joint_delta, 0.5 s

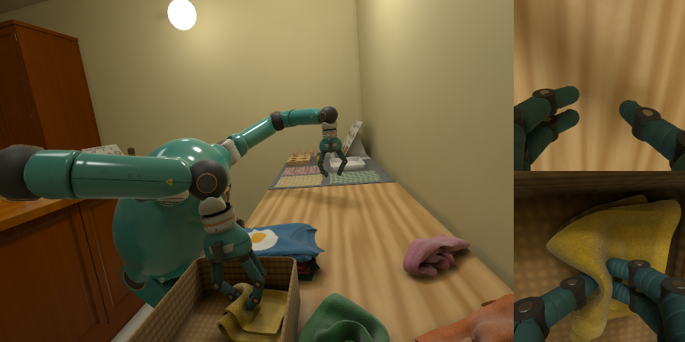R joints 113 134 -88 132 100 -71 23, 344 -450 831, 14 1 -99, 99 0 14, 5, tips 0 -9 145, 12 13 146, -12 15 146. L joints 136 81 -95 98 -71 88 42, 536 278 899, 0 0 -100, 100 -2 0, 35, tips 0 26 145, 12 -26 147, -12 -25 147. Torso joints 321. Base. Camera 512 -887 1156, -24 95 -18, 97 22 -12

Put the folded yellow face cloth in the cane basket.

R478498490503505483495495t500516492i500487495m500489496 L500500500500500500500499t500501500i500500500m500499500 B500500500
